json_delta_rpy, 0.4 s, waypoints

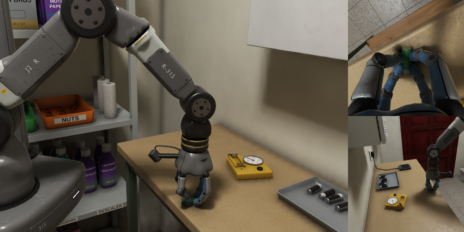R 380 179 877, -1 -1 -100, 48 88 -1, 14, tips 0 -12 122, 16 0 123, 0 16 123, -14 0 122. Camera 502 -445 1297, -25 91 -33, 96 27 2

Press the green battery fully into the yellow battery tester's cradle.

{"arm": {"position": {"x": 6.7, "y": 15.5, "z": 55.0}, "rotation": {"roll": 1.5, "pitch": -1.7, "yaw": -15.2}, "grip": 0.00, "thumb": {"thumb_x": 0.0, "thumb_y": 10.0, "thumb_z": -6.0}, "index": {"index_x": -16.0, "index_y": 0.0, "index_z": -9.0}, "middle": {"middle_x": -1.0, "middle_y": -16.0, "middle_z": -9.0}, "ring": {"ring_x": 14.0, "ring_y": 0.0, "ring_z": -8.0}}}
